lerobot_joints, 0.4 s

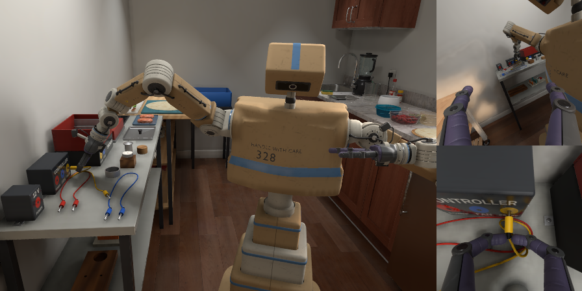R joints 139 22 101 104 36 3 -68, 240 -741 34, 17 -49 -86, -94 -34 0, 6, tips 0 -12 130, 0 11 131. L joints 15 66 19 144 -37 37 172, 258 151 215, 7 -99 -7, -96 -5 -27, 126, tips 0 75 146, 0 -74 147. Torso joints 378. Base. Camera 1151 4 525, -92 -22 -34, -24 97 3
{"right_j1.pos": 138.6, "right_j2.pos": 22.3, "right_j3.pos": 101.2, "right_j4.pos": 104.4, "right_j5.pos": 36.3, "right_j6.pos": 3.4, "right_j7.pos": -68.4, "right_grip.pos": 5, "right_thumb_x.pos": 0.0, "right_thumb_y.pos": -12.0, "right_thumb_z.pos": 130.4, "right_index_x.pos": 0.0, "right_index_y.pos": 11.0, "right_index_z.pos": 131.0, "left_j1.pos": 15.3, "left_j2.pos": 65.6, "left_j3.pos": 19.1, "left_j4.pos": 143.6, "left_j5.pos": -36.9, "left_j6.pos": 37.1, "left_j7.pos": 171.8, "left_grip.pos": 100, "left_thumb_x.pos": 0.0, "left_thumb_y.pos": 74.6, "left_thumb_z.pos": 146.0, "left_index_x.pos": 0.0, "left_index_y.pos": -74.1, "left_index_z.pos": 146.5, "t1.pos": 377.7, "forward.pos": 0.0, "left.pos": 0.0, "turn_left.pos": 0.0}

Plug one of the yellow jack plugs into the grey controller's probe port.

{"right_j1.pos": 138.2, "right_j2.pos": 24.0, "right_j3.pos": 101.6, "right_j4.pos": 100.9, "right_j5.pos": 36.3, "right_j6.pos": 4.9, "right_j7.pos": -67.2, "right_grip.pos": 0, "right_thumb_x.pos": 0.0, "right_thumb_y.pos": -10.9, "right_thumb_z.pos": 129.5, "right_index_x.pos": 0.0, "right_index_y.pos": 6.8, "right_index_z.pos": 130.6, "left_j1.pos": 15.6, "left_j2.pos": 65.7, "left_j3.pos": 18.7, "left_j4.pos": 143.5, "left_j5.pos": -36.9, "left_j6.pos": 36.9, "left_j7.pos": 171.8, "left_grip.pos": 100, "left_thumb_x.pos": 0.0, "left_thumb_y.pos": 74.6, "left_thumb_z.pos": 146.0, "left_index_x.pos": 0.0, "left_index_y.pos": -74.1, "left_index_z.pos": 146.5, "t1.pos": 377.7, "forward.pos": 0.0, "left.pos": 0.0, "turn_left.pos": 0.0}
